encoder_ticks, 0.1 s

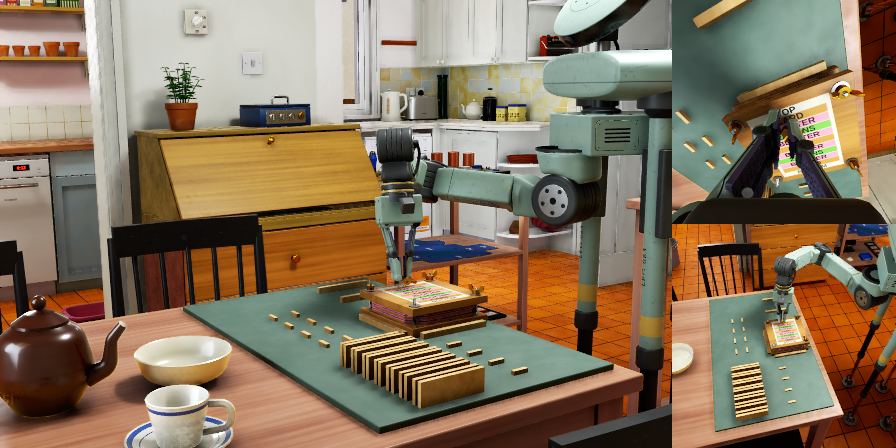R joints 53 90 -70 124 -74 97 -17, 600 94 845, -1 18 -98, -100 -1 1, 8. Torso joints 545. Base. Camera 946 1600 1199, -14 -98 -16, -99 15 -2
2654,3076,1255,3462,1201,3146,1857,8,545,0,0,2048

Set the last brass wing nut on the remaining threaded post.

2685,3070,1264,3457,1235,3111,2025,6,545,0,0,2048
